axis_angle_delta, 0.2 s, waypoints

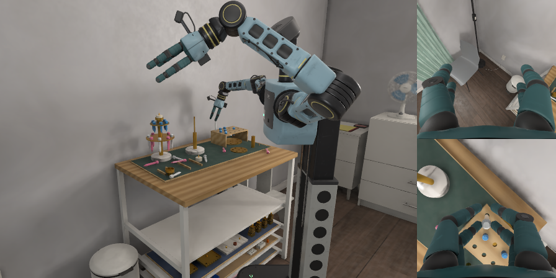R 335 -759 189, 35 -3 -94, -7 -100 0, 13, tips 19 -15 131, 19 14 131, -19 15 131, -19 -16 131. L 484 428 567, 84 0 -54, 0 -100 0, 112, tips 19 66 131, 19 -66 131, -19 -66 131, -19 66 131. Base. Camera 357 1202 606, 1 -96 -28, -100 -1 0

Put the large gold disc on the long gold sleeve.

right position: 0.0 0.0 -2.0; rotation: -0.16 0.98 -0.08 0.1; gripper: 1.3; thumb: 0.0 0.0 0.0; index: 0.0 0.1 0.0; middle: 0.0 -1.0 -0.4; ring: 0.0 1.0 -0.3
left position: 0.0 0.0 0.0
base: 0.0 0.0 0.0
